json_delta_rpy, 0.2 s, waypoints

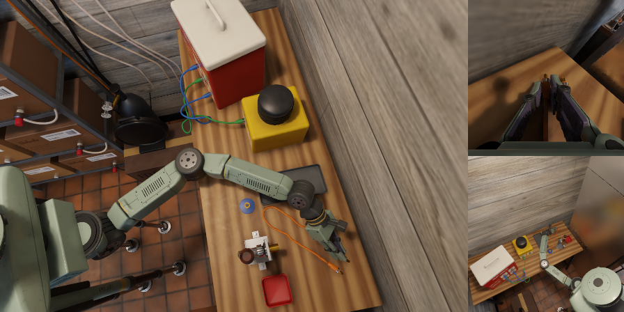R 878 -378 904, 17 -82 -55, -85 -41 34, 15. Base. Camera 659 -236 1767, 7 34 -94, 89 -44 -9

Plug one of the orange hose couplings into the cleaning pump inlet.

{"arm": {"position": {"x": -7.0, "y": 12.6, "z": 86.0}, "rotation": {"roll": -0.2, "pitch": -0.1, "yaw": -0.4}, "grip": 0.00}, "base": {"forward": -0.8, "left": 0.2, "turn_left": 0.0}}
